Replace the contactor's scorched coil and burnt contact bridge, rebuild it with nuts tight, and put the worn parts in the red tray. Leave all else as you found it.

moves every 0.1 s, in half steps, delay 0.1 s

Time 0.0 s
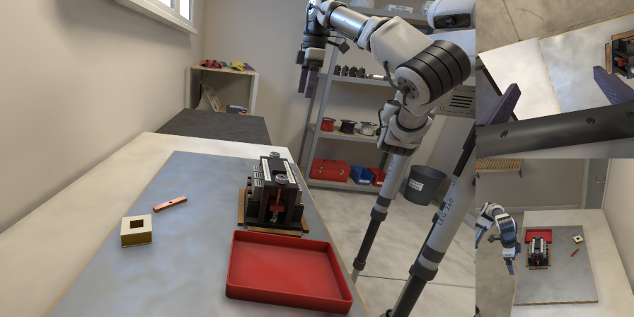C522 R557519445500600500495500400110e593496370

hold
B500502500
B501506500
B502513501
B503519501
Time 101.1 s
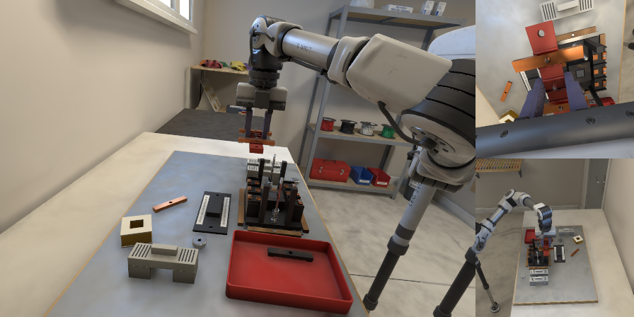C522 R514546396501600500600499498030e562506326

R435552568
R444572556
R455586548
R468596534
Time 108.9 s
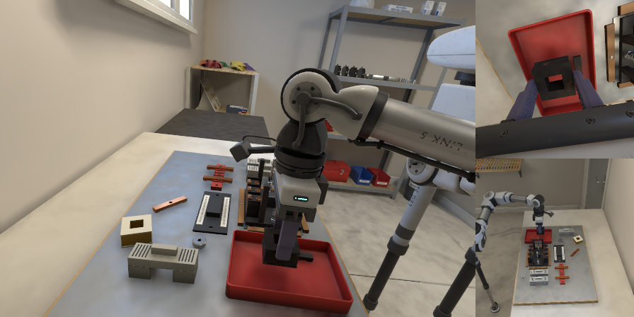C522 R527567327500600500506500600054e609523292

hold
R498510499
R496522498
R498534499
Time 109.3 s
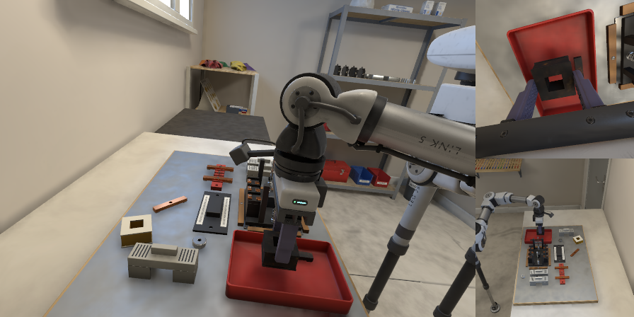C522 R527569327500600500506500600054e609524292

R500540500
R500534500
R500522500500500500510
R500510500
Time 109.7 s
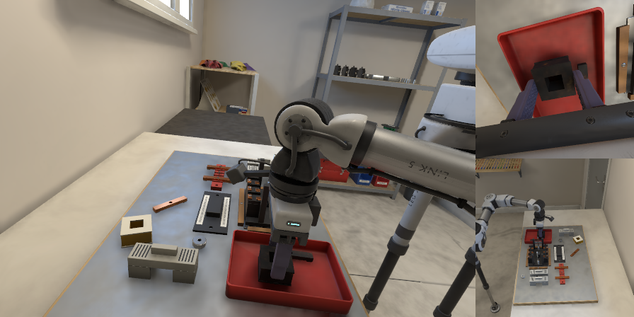C522 R527576327500600500506500600054e609527291

hold
hold
hold
hold
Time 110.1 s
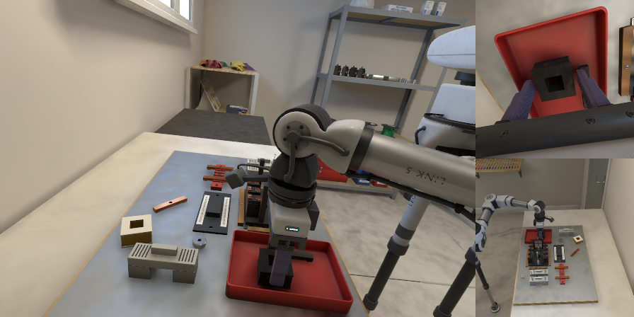C522 R527577327500600500506500600064e609528291

R500484500
R495470502
R467466510500494500503
R434470517500488500500
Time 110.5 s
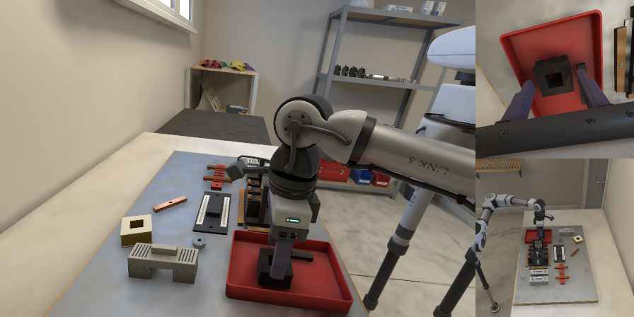C522 R524572328500600500504500600064e606525292

R408480525500484500500
R398488527500480500500
R394492527499478502500
R391494528499476502500
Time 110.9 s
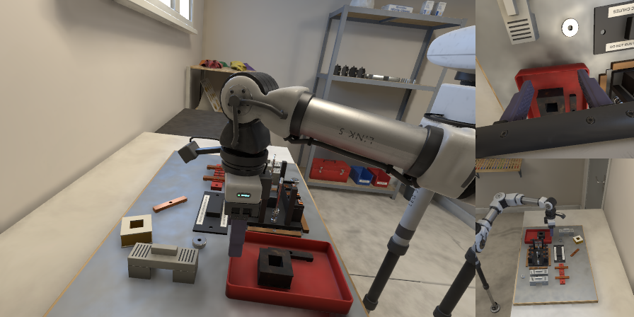C522 R503569333501600500490500600067e586522300

R390496530499476502500
R391496528499476502500
R394496527499478502500
R396498526499480502500
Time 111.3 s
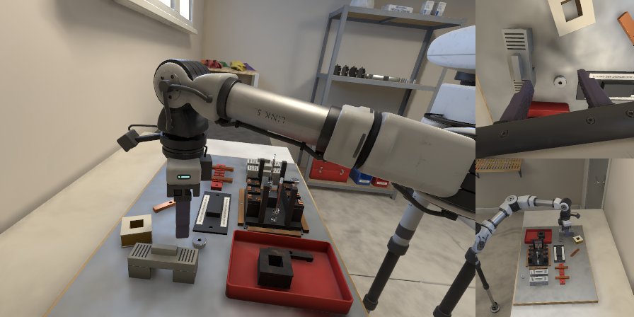C522 R483568338501600500475500597067e570521310

R413500523499484502500
R434500517499488502500
R457500509499492502500
R473500506499496502500
